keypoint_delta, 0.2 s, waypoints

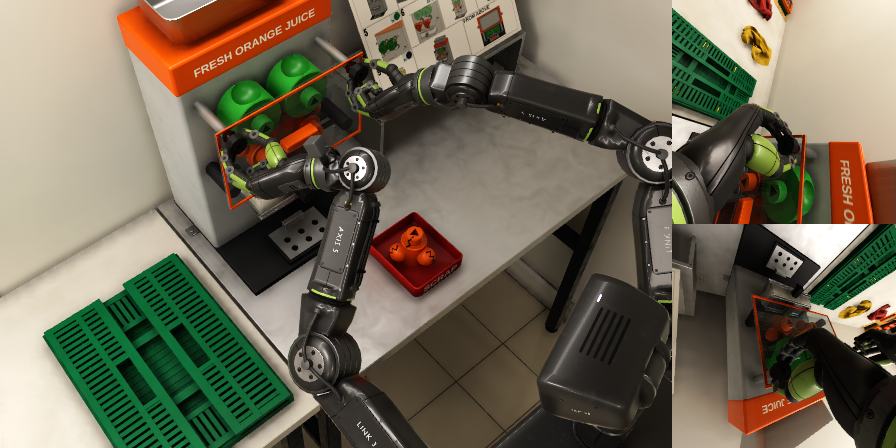R 24 901 994, -63 -1 78, -46 81 -36, 26, tips 15 26 124, 24 65 125, 6 68 125, -10 43 56, -22 42 51. L -177 901 834, -63 0 78, 67 -50 55, 25, tips 16 -26 124, 24 -67 125, 6 -66 125, -10 -43 56, -22 -42 51. Base. Camera 1305, -2 80 60, 100 2 0

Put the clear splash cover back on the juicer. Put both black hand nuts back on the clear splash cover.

R500500501492513494506487505t500513497i499493498m501491497r500500500l500500500 L500500501490508491510493508t501480494i499510497m500510497r500500500l501501501 B500500500
